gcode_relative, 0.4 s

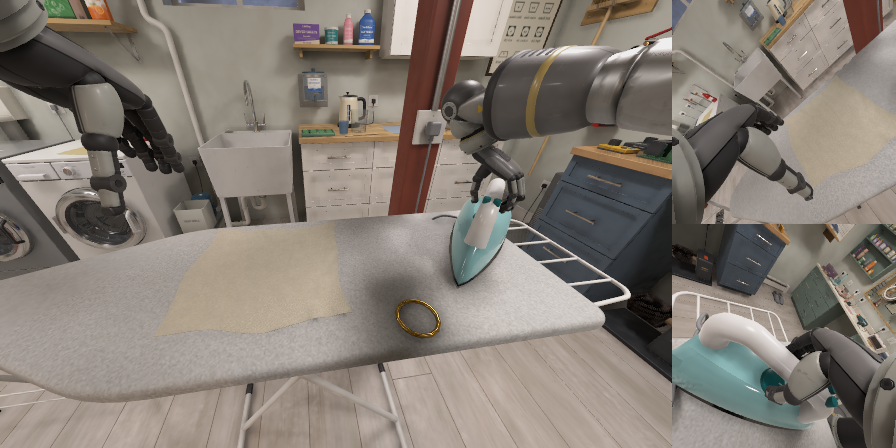R 723 -387 992, 0 0 -100, -70 -72 0, 37, tips 13 14 104, 18 63 105, 4 64 105, -10 64 102, -23 69 91. L 582 136 1122, 0 0 -100, -100 0 0, 81, tips 13 10 103, 18 -89 104, 3 -90 105, -11 -90 102, -24 -88 86. Camera 355 -13 1200, 84 -12 -53, -14 -99 0

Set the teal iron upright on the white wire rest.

T1 G91 G1 X0.0 Y0.0 Z0.0 A0.0 B0.0 C0.0 S23.8
T1 M100 (thumb) 0.0 4.5 0.0
T1 M100 (index) 0.0 -6.6 0.0
T1 M100 (middle) 0.0 -6.1 0.0
T1 M100 (ring) 0.0 -6.1 0.0
T1 M100 (little) -0.2 -6.6 0.0
